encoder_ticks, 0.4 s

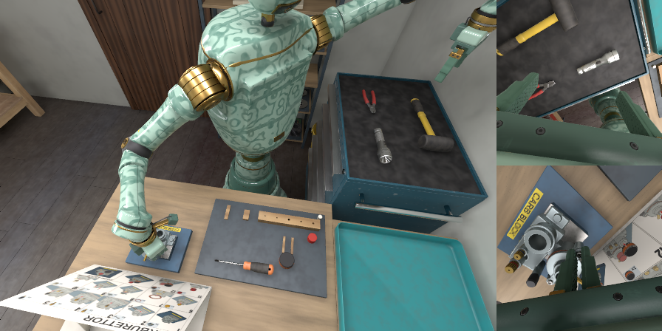R joints -32 38 49 110 98 -127 -69, 188 -573 110, 0 0 -100, 100 6 0, 8. L joints 138 54 -114 87 161 -130 77, 458 361 476, 0 0 -100, 0 -100 0, 110. Torso joints 394. Base. Camera 554 -514 867, -45 39 -80, 66 75 0
1688,2485,2601,3300,3159,600,1268,8,3620,2665,748,3042,3875,573,2929,110,394,0,0,2048

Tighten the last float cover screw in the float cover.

1659,2506,2592,3297,3152,645,1809,0,3618,2665,748,3043,3873,575,2928,110,396,0,0,2048
